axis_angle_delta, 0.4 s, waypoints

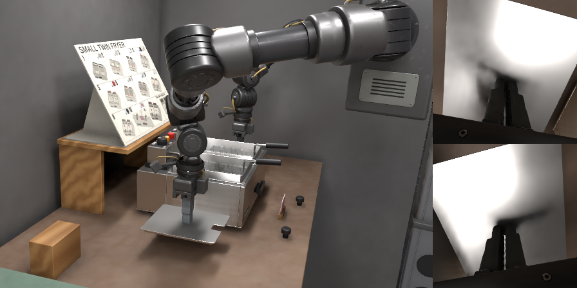R 548 -297 865, 1 0 -100, 14 -99 0, 5. L 460 299 865, 1 0 -100, 15 -99 0, 5. Base. Camera 0 1235 1378, 37 -88 -29, -91 -40 6

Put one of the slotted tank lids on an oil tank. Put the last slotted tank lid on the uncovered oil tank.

right position: -0.8 3.0 9.9; rotation: -0.13 0.81 -0.57 0.4; gripper: 0.0
left position: 0.5 -6.5 9.0; rotation: 0.40 0.90 -0.16 0.2; gripper: 0.0
